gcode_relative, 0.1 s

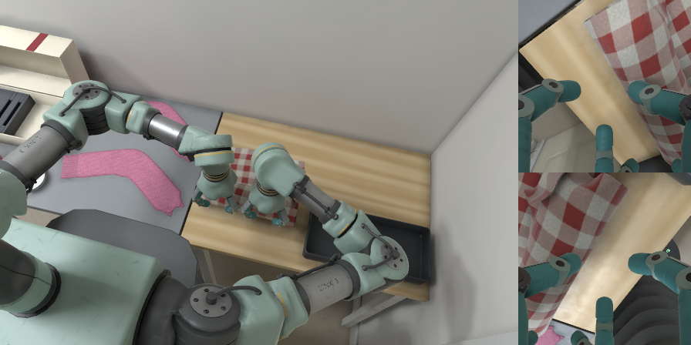R 377 -240 112, 0 0 -100, -100 -1 0, 49, tips 0 -33 147, 28 17 146, -28 16 147. L 377 -115 112, 0 0 -100, 100 0 0, 50, tips 0 33 146, 28 -17 147, -28 -17 147. Base. Camera -6 -287 1010, 48 9 -87, 26 -97 4

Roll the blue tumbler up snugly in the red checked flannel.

T1 G91 G1 X-0.2 Y0.1 Z-4.8 A0.0 B0.0 C0.0 S49.7
T2 G91 G1 X-0.9 Y0.3 Z-4.7 A0.0 B0.0 C0.0 S50.0
